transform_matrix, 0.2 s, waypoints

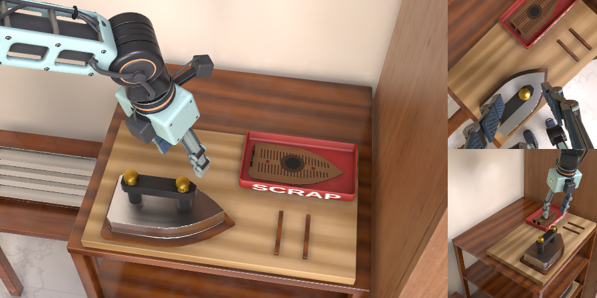R 513 -127 975, 24 -6 -97, -22 -98 1, 65. Base. Camera -1 -439 1751, 56 26 -79, 43 -90 1
matrix: 0.946 -0.221 0.239 0.513 -0.212 -0.975 -0.063 -0.127 0.247 0.008 -0.969 0.975; gripper: 0.065
base: 0.000 0.000 0.000

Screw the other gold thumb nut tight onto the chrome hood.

matrix: 0.947 -0.094 0.308 0.514 -0.074 -0.994 -0.075 -0.127 0.314 0.048 -0.948 0.989; gripper: 0.069
